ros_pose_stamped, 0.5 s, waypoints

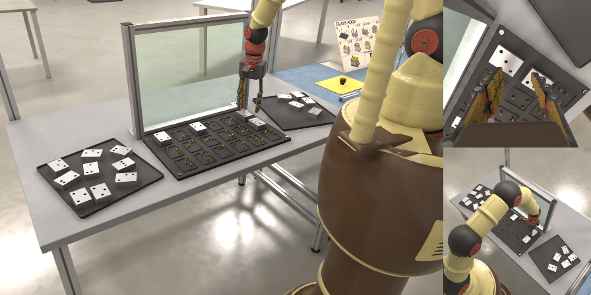R 579 191 81, 1 1 -100, -61 -80 -1, 52. Base. Camera -526 680 648, 80 -28 -54, -31 -95 4
pose: {position: {x: 0.5788, y: 0.1910, z: 0.0814}, orientation: {x: -0.947, y: 0.320, z: -0.002, w: 0.004}}
gripper: {position: 0.0524}
base: {forward: 0.0000, left: 0.0000, turn_left: 0.000}

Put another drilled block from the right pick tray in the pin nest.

pose: {position: {x: 0.6382, y: 0.0614, z: 0.0815}, orientation: {x: -0.807, y: 0.591, z: -0.001, w: -0.003}}
base: {forward: 0.0002, left: -0.0001, turn_left: 0.000}
